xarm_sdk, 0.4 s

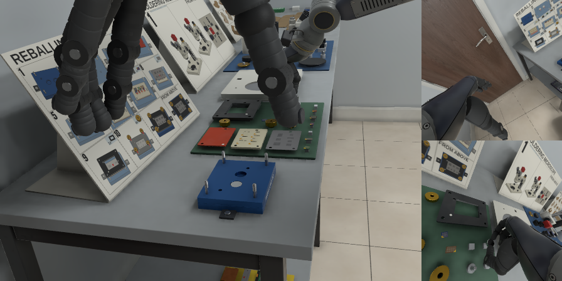R 428 -507 32, 0 0 -100, 87 -50 0, 6, tips 18 31 107, 18 61 108, 7 44 65, -10 41 58, -21 40 53. L 363 289 303, 0 0 -100, -100 0 0, 96, tips 15 12 123, 21 -106 124, 4 -106 125, -13 -107 122, -28 -104 102. Base. Camera 272 521 390, 30 -86 -41, -95 -29 -9
right.set_servo_cartesian([427.9, -507.3, 32.0, -180.0, 0.0, 60.0])
right.set_gripper_position(54)
right.move_thumb(17.9, 31.3, 106.7)
right.move_index(18.4, 61.0, 108.1)
right.move_middle(6.5, 43.7, 65.0)
right.move_ring(-10.1, 40.9, 58.4)
right.move_little(-21.3, 40.2, 53.2)
left.set_servo_cartesian([362.5, 288.5, 302.7, 179.8, 0.1, -90.0])
left.set_gripper_position(850)
left.move_thumb(15.0, 12.0, 123.1)
left.move_index(21.1, -105.7, 124.2)
left.move_middle(4.0, -106.2, 125.3)
left.move_ring(-12.5, -106.9, 121.5)
left.move_little(-28.1, -104.4, 102.2)
base.move(0.0, 0.0, 0.0)

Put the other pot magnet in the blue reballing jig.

right.set_servo_cartesian([430.9, -437.0, 67.8, -180.0, -0.1, 61.9])
right.set_gripper_position(0)
right.move_thumb(17.8, 35.1, 104.7)
right.move_index(19.2, 56.2, 105.9)
right.move_middle(6.5, 44.7, 64.0)
right.move_ring(-10.5, 41.3, 58.1)
right.move_little(-21.3, 41.2, 52.2)
left.set_servo_cartesian([362.3, 288.5, 302.7, 179.9, 0.1, -90.0])
base.move(0.0, 0.1, 0.0)
